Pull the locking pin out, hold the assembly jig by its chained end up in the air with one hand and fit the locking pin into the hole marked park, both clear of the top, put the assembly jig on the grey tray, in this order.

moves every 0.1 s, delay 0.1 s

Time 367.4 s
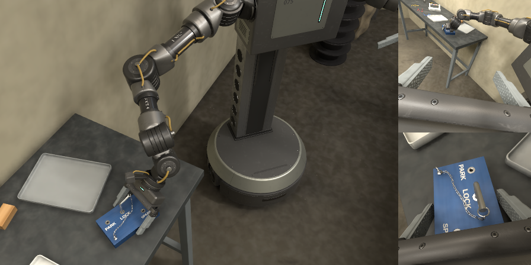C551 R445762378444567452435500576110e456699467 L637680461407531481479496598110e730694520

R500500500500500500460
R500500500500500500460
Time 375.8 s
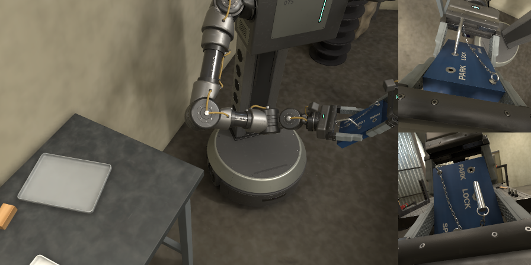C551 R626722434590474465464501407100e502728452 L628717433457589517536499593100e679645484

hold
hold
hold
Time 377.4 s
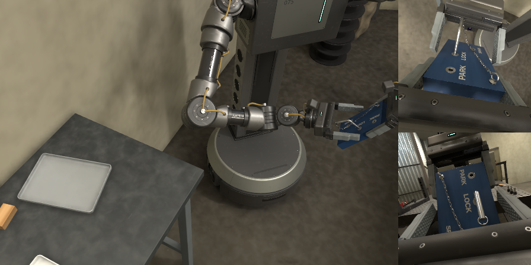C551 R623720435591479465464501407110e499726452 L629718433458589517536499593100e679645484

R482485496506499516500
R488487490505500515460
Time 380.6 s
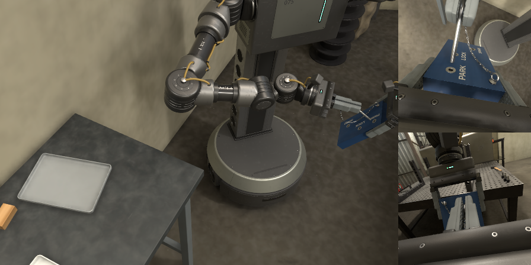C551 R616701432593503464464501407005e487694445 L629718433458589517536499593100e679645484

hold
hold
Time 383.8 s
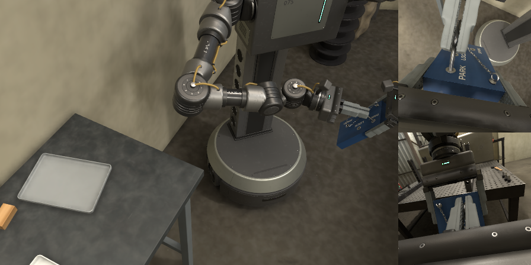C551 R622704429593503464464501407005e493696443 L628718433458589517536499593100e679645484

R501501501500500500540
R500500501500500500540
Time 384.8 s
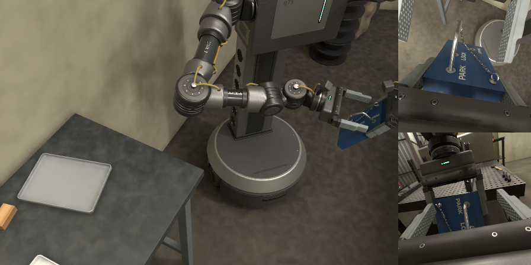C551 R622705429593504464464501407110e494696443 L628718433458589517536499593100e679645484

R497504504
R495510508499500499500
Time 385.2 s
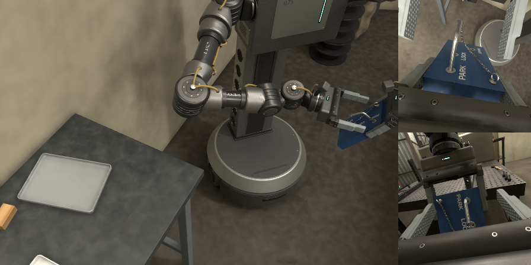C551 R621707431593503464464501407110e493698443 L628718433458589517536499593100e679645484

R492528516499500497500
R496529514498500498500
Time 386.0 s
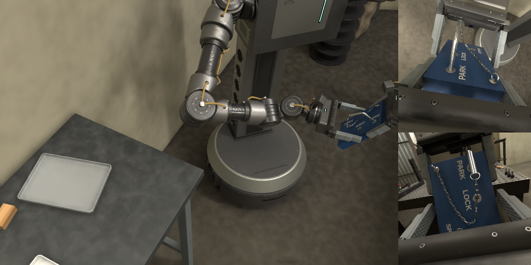C551 R626723434593499464464501407110e498715447 L629718433458589517536499593100e679645484

hold
R500499502500500500460
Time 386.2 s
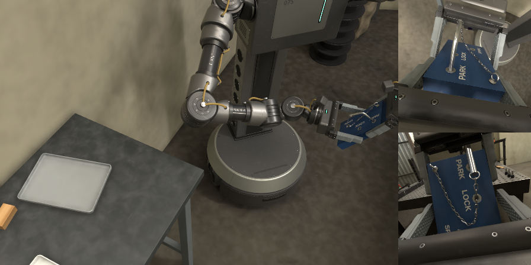C551 R626723434593499464464501407110e499715447 L628718433458589517536499593100e679645484

R500499502500500500460
R500499501500500500460
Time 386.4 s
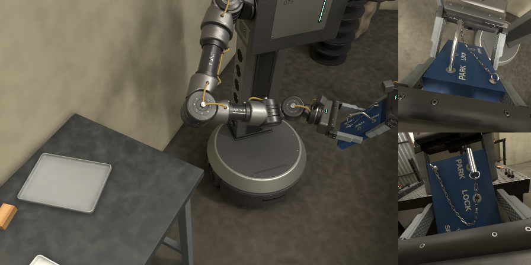C551 R626723434593499464464501407110e499715447 L628718433458589517536499593100e679645484

hold
R499499501500500500490
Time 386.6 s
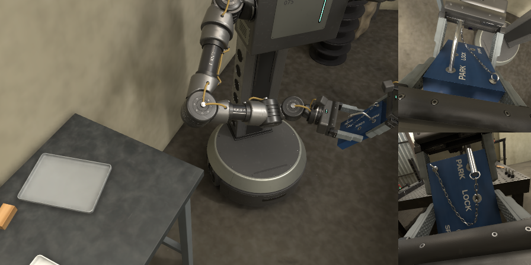C551 R626723434593499464464501407100e499715447 L628718433458589517536499593100e679645484

R499499501500500500490
R500499501500500500490
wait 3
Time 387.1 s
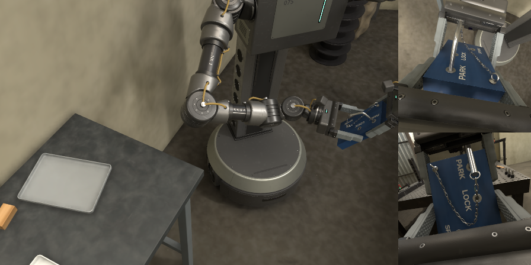C551 R626723434593499464464501407100e499715447 L628718433458589517536499593100e679645484

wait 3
L500496501500500501510
hold
hold
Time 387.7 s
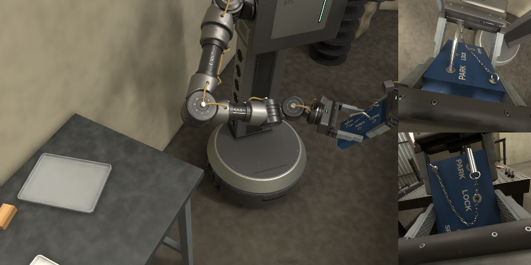C551 R626723434593499464464501407100e499715447 L628718433458589517536499593100e679645484

hold
R500494501 L501498502
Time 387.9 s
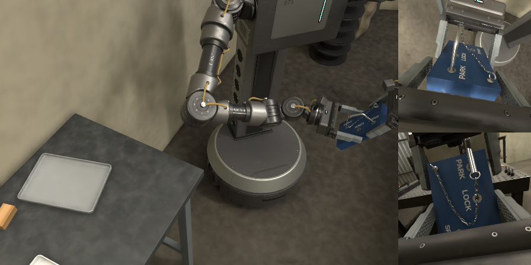C551 R626724434593500464464501407100e499715447 L628717433457589517536500593110e679645484

L504493501
R498498501 L508484499
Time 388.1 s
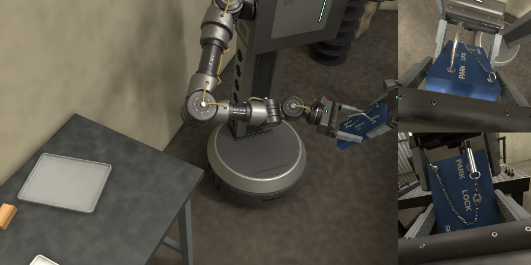C551 R626724434593500464464501407100e499715447 L628716433457589517536500593110e679645484

R494502502499501499500 L513473496
R484505498501503499500 L516465495
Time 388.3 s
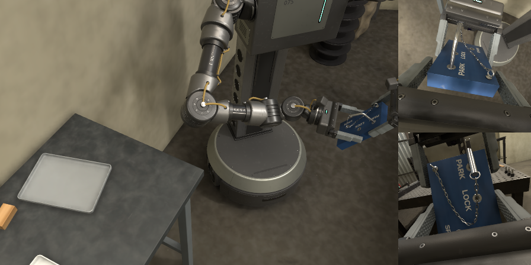C551 R626724434593500464464501407100e499715447 L630714432457589517536499593110e679643485

R469504490503507498500 L517462495
R456499479506511498500 L515466496
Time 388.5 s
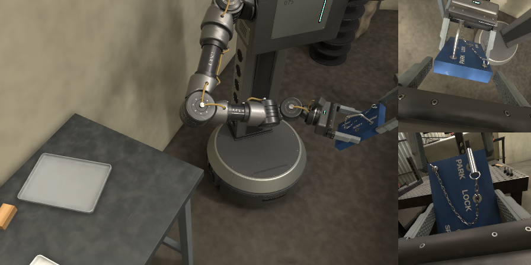C551 R624726434593500463463501407100e497717448 L633708431457589517536500593110e676639486

R450497474507514498500e462494512 L511474496
R447495472508515498500e462489512 L507483498
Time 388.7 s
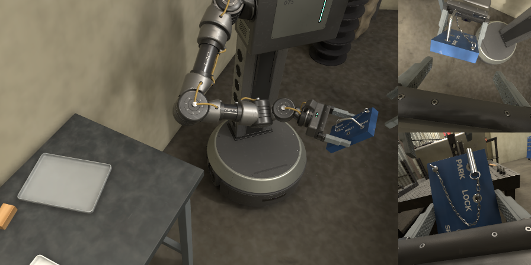C551 R616727430590501457457505410100e491717450 L636701430457589517536500593110e673635487

R446496471508515498500
R447495472508515498500
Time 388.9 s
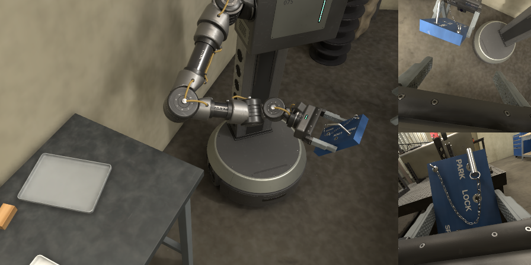C551 R606726425585503448448510415100e484715453 L638697429457589517536500593110e671633488

R446495472508515499500
R445495472508515499500
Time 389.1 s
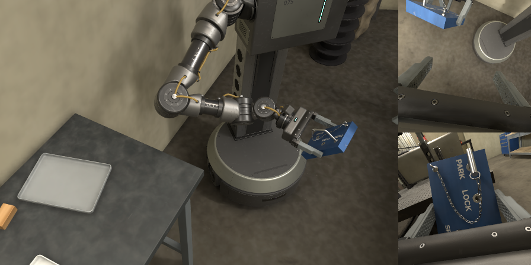C551 R595726420580505440440516422100e476713456 L638697429457589517536500593110e671633488

R444494471507515499500e467479516
R445495472507515498500e470477515
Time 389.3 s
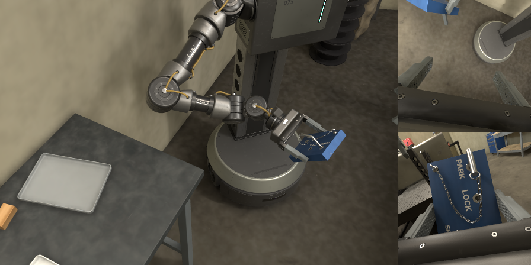C551 R585726415573509433432520429100e470710459 L638697429457589517536499593110e671633488

R446495472508515498500
R445496473508516499500
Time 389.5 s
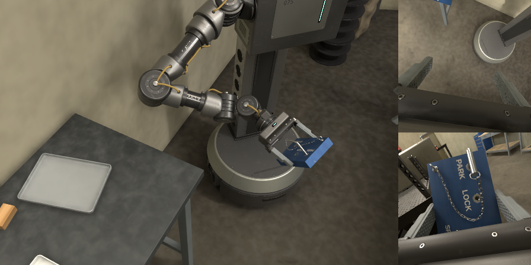C551 R574725409566512426426524437100e464705462 L638697429457589517536499593110e671633488

R444495474508516499500
R443496476507516499500
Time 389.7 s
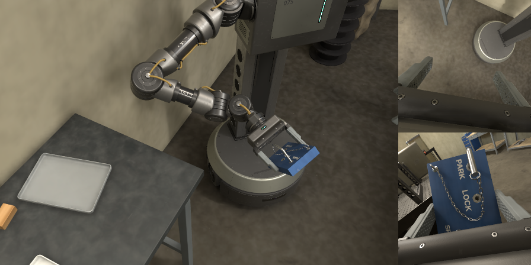C551 R563725404559517421420529447100e458701466 L638697429457589517536499593110e671633488

R442496477508516498500
R441497479508516499500
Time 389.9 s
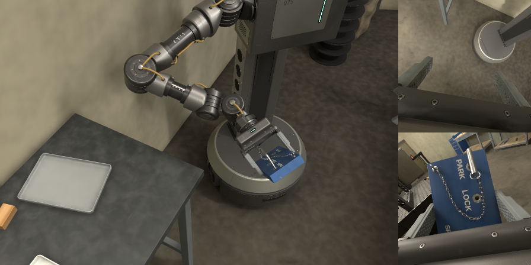C551 R553725400550521416415532457100e454697470 L638697429457589517536499593110e671633488

R441498481508516499500
R440499483508517499500
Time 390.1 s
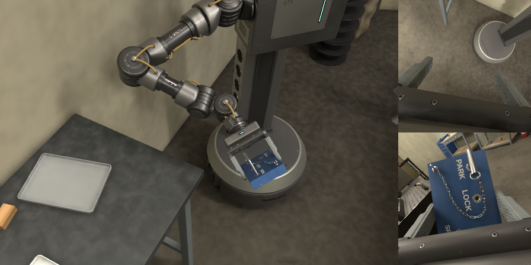C551 R541725395541526413412535469100e449693474 L638697429457589517536499593110e671633488

R440500485508517499500
R439500488508518499500
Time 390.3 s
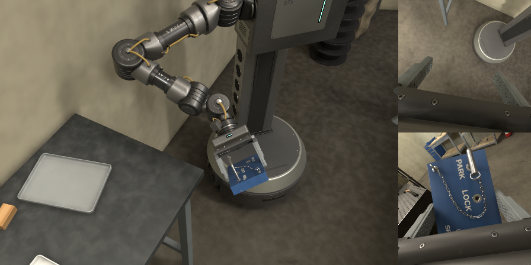C551 R530726392532531411409537480100e446690478 L638697429457589517536499593110e671633488

R440501491509517499500
R439502493509518499500
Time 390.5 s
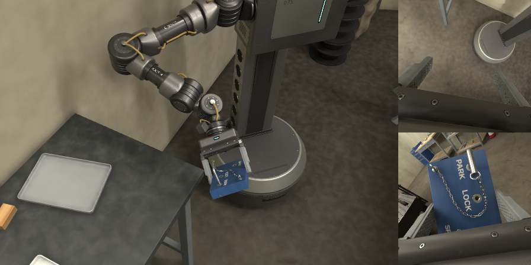C551 R518727390522537410408539493100e443687481 L638697429457589517536499593110e671633488

R439503495509517499500
R439504497508518500500
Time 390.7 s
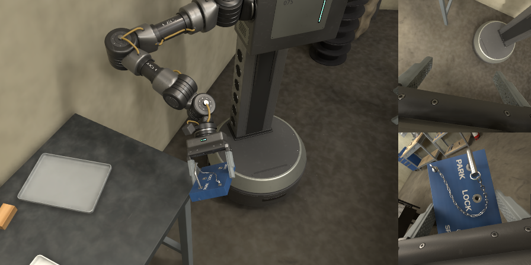C551 R506728388512543411408540507100e442685484 L638697429457589517536499593110e671633488

R438504498509518500500
R440504501509518500500
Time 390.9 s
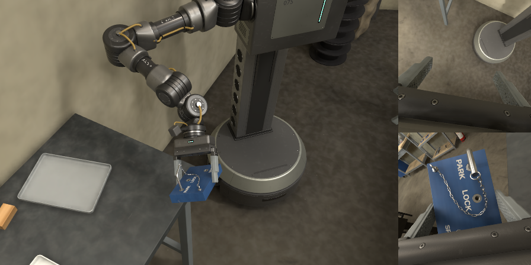C551 R494730388502549413410539520100e440684486 L638697429457589517536499593110e671633488

R441505503509517499500e497491506
R441506505509518499500
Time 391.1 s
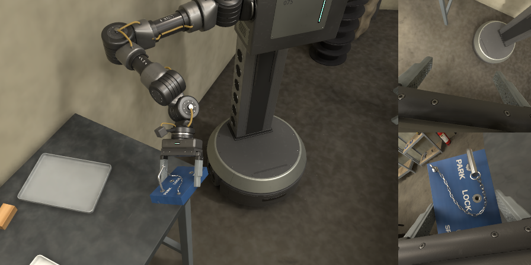C551 R482731388492555417414538533100e440683488 L638697429457589517536499593110e671633488

R441506507509518500500
R442508509509518500500
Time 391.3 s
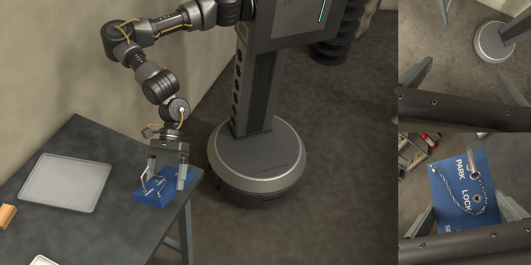C551 R471733388483560422419537546100e439681489 L638697429457589517536499593110e671633488

R443508511509517500500
R442508512509517500500
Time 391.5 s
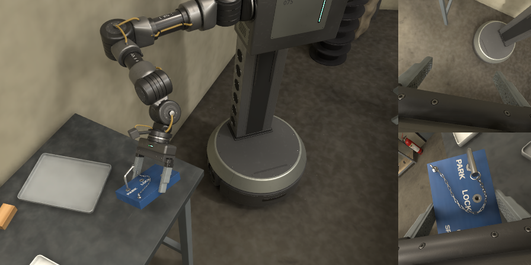C551 R460735390474565429425533557100e439681489 L638697429457589517536499593110e671633488

R442508514509517500500
R444509516509517500500
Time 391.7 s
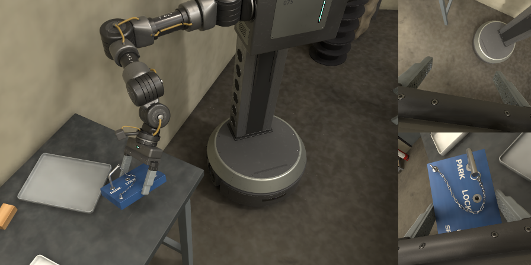C551 R448738392467570437433530568100e439680489 L638697429457589517536499593110e671633488

R444509517510518500500
R445509518510518501500
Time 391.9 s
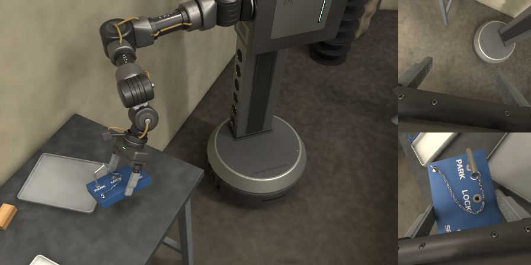C551 R437740395461574445441526577100e439680489 L638697429457589517536499593110e671633488

R445509519510517501500
R446509520510517501500
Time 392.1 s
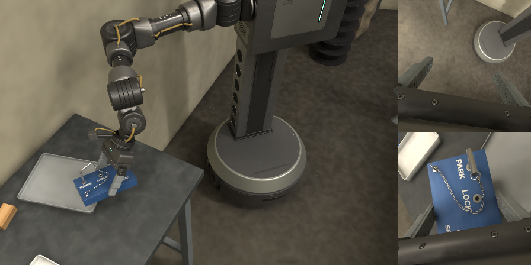C551 R426743398456578456452520585100e440681487 L638697429457589517536499593110e671633488

R445509520510517500500
R447508520509517500500
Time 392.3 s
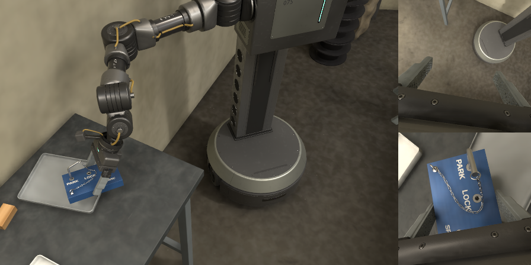C551 R415745402452581467461515591100e441681485 L638697429457589517536499593110e671633488

R450508519509516500500
R458506516508514501500
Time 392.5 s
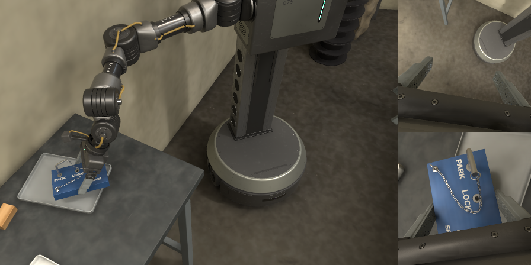C551 R405748406450583477472509596100e443681482 L638697429457589517536499593110e671633488

R471503512506510501500
R484499507504505502500
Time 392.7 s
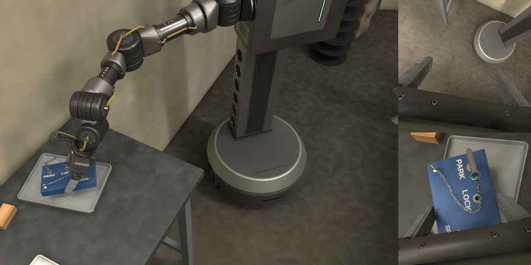C551 R396750409449585488483504598100e447682476 L638697429457589517536499593110e671633488

R494496504502502502500
hold
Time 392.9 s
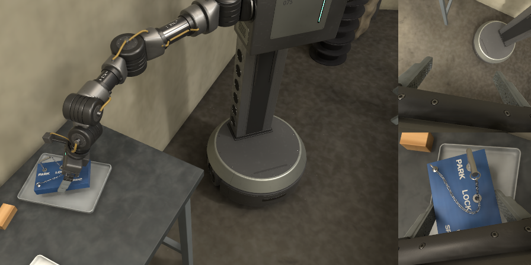C551 R392751411448585492487501599100e449682473 L638697429457589517536499593110e671633488

L502499502
hold
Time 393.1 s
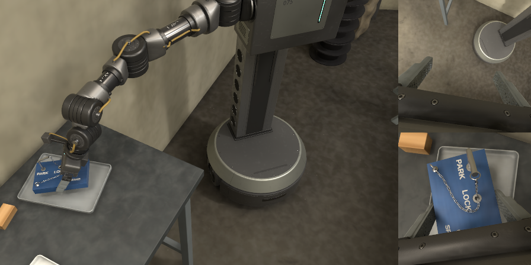C551 R391751411448585493488500599100e450683472 L638697429457589517536499593110e671633488

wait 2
L503500502
L504500502
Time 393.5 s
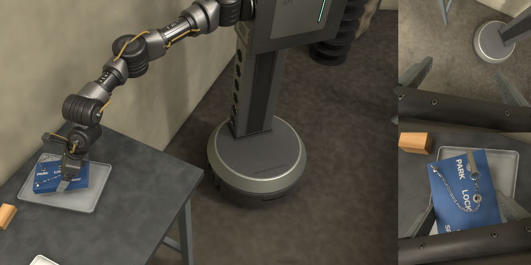C551 R391751411448585493487500599100e450683472 L638697429457589517536499593110e671633488

hold
hold
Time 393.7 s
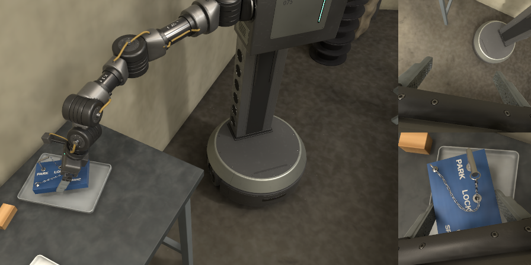C551 R391751411447585493487500599100e450683472 L638697429457589517536499593110e671633488

hold
R502499501
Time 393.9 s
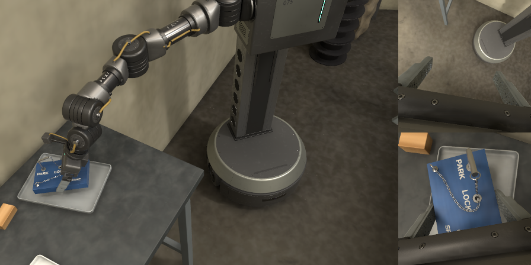C551 R391751411447585493487500599100e450683472 L638697429457589517536499593110e671633488

R502504502
R503511502
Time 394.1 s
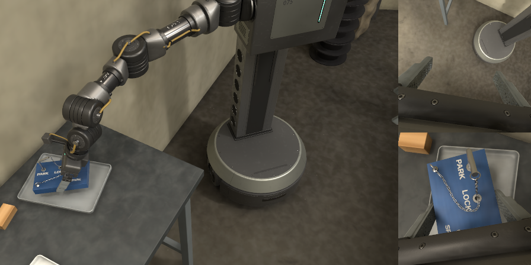C551 R391752411447585493487500599100e450683472 L638697429457589517536499593110e671633488

R503515502
R503514502
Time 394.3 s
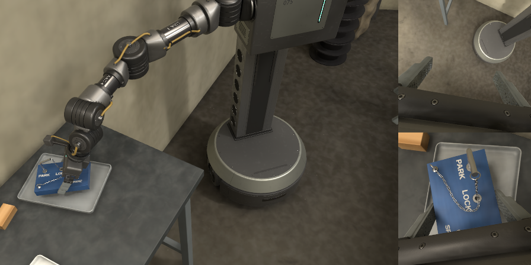C551 R391755411447585493487500599100e450684472 L638697429457589517536499593110e671633488

R502510502
R502504501
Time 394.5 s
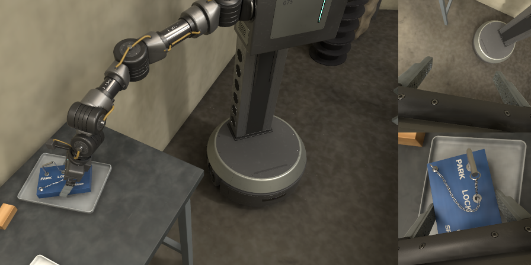C551 R392759411447585493487500599100e450686471 L638697429457589517536499593110e671633488

R502501501
hold
